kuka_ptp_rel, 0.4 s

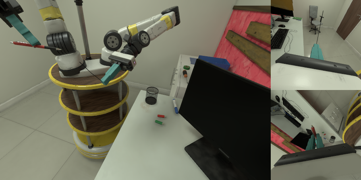R joints 11 -23 -18 129 30 59 36, 401 -224 448, 49 46 -74, -82 -4 -57, 8. L joints 68 59 89 140 -104 11 -150, 514 -27 313, 43 -80 -42, -89 -45 -5, 0. Camera 938 -121 571, -72 39 -58, 45 89 5

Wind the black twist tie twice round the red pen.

R: GRIP(0.0)
L: PTP_REL {A1 -4.15, A2 12.23, A3 -2.00, A4 -3.02, A5 -37.75, A6 -9.57, A7 -6.89}
